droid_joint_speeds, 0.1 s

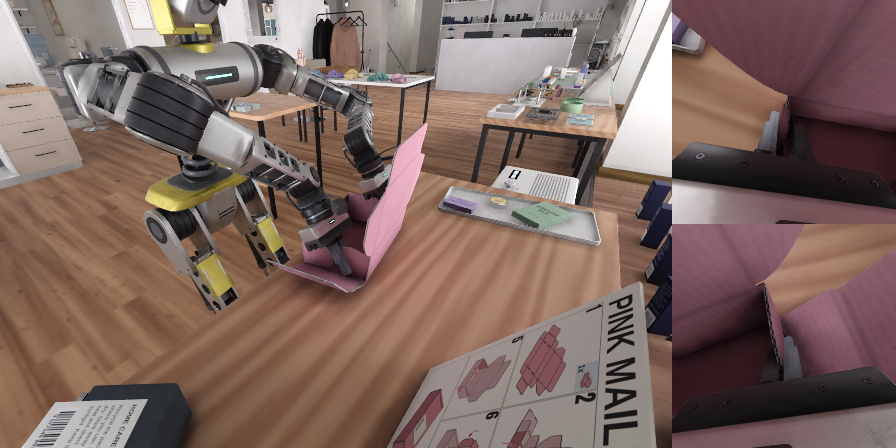R joints 90 14 -128 102 -136 64 -64, 471 -64 802, 55 -7 -83, -10 -100 2, 3. L joints 55 43 -78 109 -147 75 -110, 486 162 825, 51 2 -86, 2 -100 -1, 16. Torso joints 406. Base. Camera 726 -516 1231, -45 72 -52, 86 51 -3

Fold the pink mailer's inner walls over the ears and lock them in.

[0.01, 0.00, 0.00, 0.03, -0.01, 0.03, 0.02, 0.95, 0.20, -0.22, -0.15, 0.04, -0.16, 0.59, -0.02, 0.76, 0.000, 0.000, 0.000, 0.00]
